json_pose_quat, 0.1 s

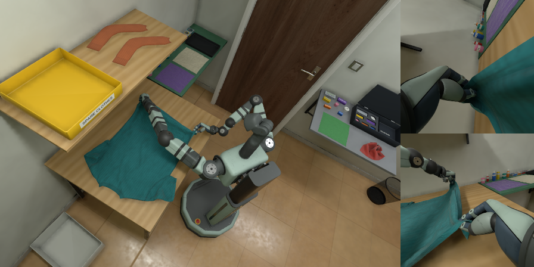R 404 96 104, 7 85 -53, 100 -6 4, 0, tips 12 33 105, 19 41 105, 4 41 105, -10 39 102. L 766 323 109, 45 21 -87, -86 37 -35, 0, tips 12 -31 105, 18 -42 106, 3 -42 106, -11 -38 103. Base. Camera -227 702 1429, 38 -40 -83, -47 -86 20
{"right": {"position": [0.404, 0.096, 0.104], "rotation": [0.321, -0.631, -0.604, -0.366], "gripper": 0.000, "thumb": [0.012, 0.033, 0.105], "index": [0.019, 0.041, 0.105], "middle": [0.004, 0.041, 0.105], "ring": [-0.010, 0.039, 0.102]}, "left": {"position": [0.766, 0.323, 0.109], "rotation": [0.253, -0.558, 0.789, -0.046], "gripper": 0.000, "thumb": [0.012, -0.031, 0.105], "index": [0.018, -0.042, 0.106], "middle": [0.003, -0.042, 0.106], "ring": [-0.011, -0.038, 0.103]}, "base": [0.000, 0.000, 0.000]}

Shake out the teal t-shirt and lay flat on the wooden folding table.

{"right": {"position": [0.402, 0.096, 0.104], "rotation": [0.321, -0.630, -0.606, -0.366], "thumb": [0.018, 0.069, 0.084], "index": [0.015, 0.020, 0.093], "middle": [0.004, 0.031, 0.099], "ring": [-0.010, 0.038, 0.102]}, "left": {"position": [0.765, 0.325, 0.110], "rotation": [0.254, -0.559, 0.788, -0.047], "thumb": [0.018, -0.069, 0.084], "index": [0.015, -0.019, 0.093], "middle": [0.005, -0.029, 0.099], "ring": [-0.011, -0.039, 0.102]}, "base": [0.020, -0.032, 0.000]}
